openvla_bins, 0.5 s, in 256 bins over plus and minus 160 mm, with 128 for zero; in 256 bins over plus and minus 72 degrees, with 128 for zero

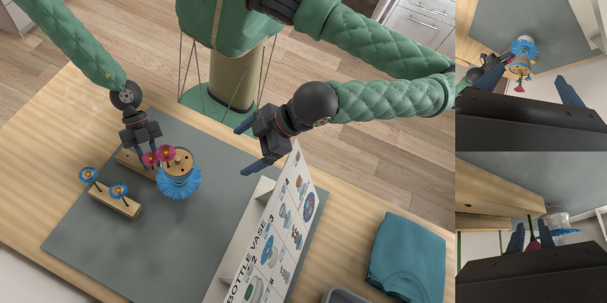R -221 38 969, 28 92 27, 90 -35 28, 26. L 36 -3 779, -64 43 64, 13 88 -46, 100. Base. Camera 1807, 9 -47 -88

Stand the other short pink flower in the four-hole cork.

128 128 128 128 128 127 1 128 128 128 128 128 128 232 128 128 128
